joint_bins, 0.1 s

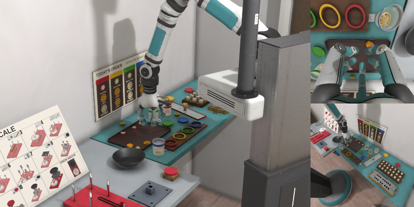R joints -28 51 108 0 21 -32, 488 225 98, 0 0 -100, 50 86 0, 35, tips 0 -27 146, 23 -8 145, 15 20 145, -15 20 146, -24 -8 145. Torso joints 835. Base. Camera -1065 1154 971, 78 -48 -40, -53 -85 -1

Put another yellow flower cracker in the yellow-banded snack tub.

126 129 129 128 126 130 63 128 128 128 128 128 128 128 128 128 128 128 128 128 128 128 128 128 128 128
